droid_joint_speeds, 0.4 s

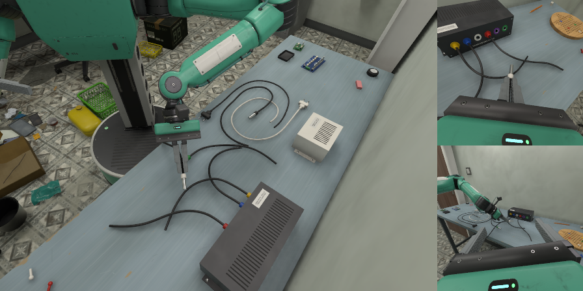R joints 34 26 -14 123 -94 61 -32, 540 -69 245, 30 95 -7, 94 -28 20, 110. L joints 106 58 -118 122 -141 60 85, 628 284 68, 73 3 -68, 4 -100 0, 5. Torso joints 507. Camera 963 318 602, -59 10 -80, 13 99 3

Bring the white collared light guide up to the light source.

[0.00, 0.00, 0.00, 0.00, 0.00, 0.00, 0.00, 0.00, -0.10, -0.21, 0.09, -0.23, -0.06, 0.47, 0.47, 1.00, -0.001]
